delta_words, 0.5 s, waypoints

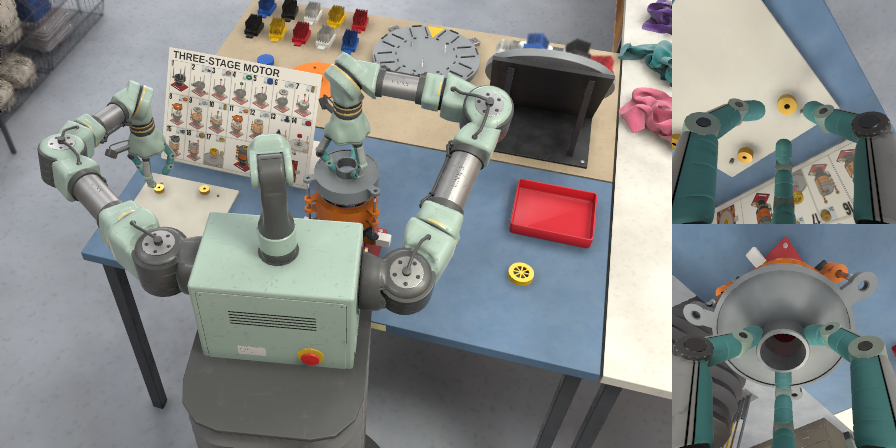R 21 1137 1224, 0 100 0, 100 0 7, 43, tips 0 -30 145, 25 14 145, -26 14 145. L -468 1335 1404, 0 100 0, -90 0 45, 43, tips 0 29 146, 26 -14 147, -25 -15 147. Base. Camera 2211, 0 74 68, 100 0 0

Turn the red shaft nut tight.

R down 13 away 3 close 15t499537480i464477473m543470463 L right 2 down 35 away 7 cw 1 close 1t500499500i499499500m500501500 B500500500
